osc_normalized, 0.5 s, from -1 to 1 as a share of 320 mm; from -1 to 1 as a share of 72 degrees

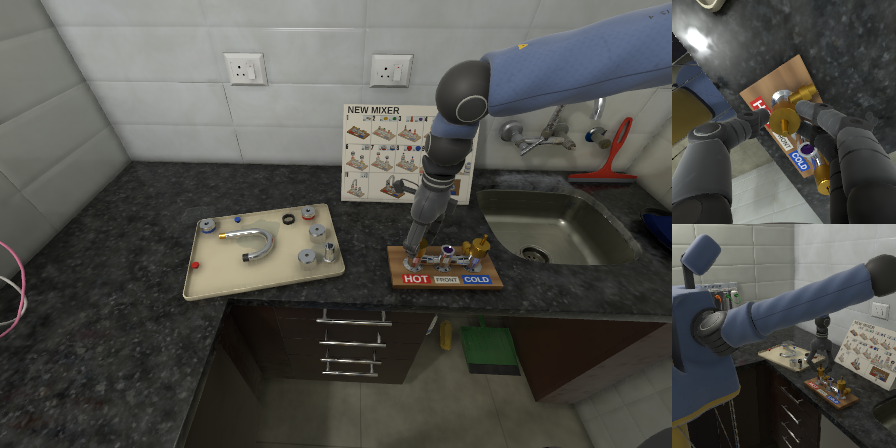R 583 -259 100, 0 0 -100, 75 -66 0, 33, tips 0 -30 177, 15 24 178, -15 27 179. Base. Head -6 44. Camera 138 -14 619, 71 -7 -70, -10 -99 0

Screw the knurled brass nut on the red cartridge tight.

[0.004, 0.000, -0.002, -0.001, 0.003, -0.697, 0.80, 0.000, 0.034, -0.010, 0.000, -0.029, -0.008, 0.000, -0.030, -0.010, 0.000, 0.000, 0.000, 0.000, 0.000]
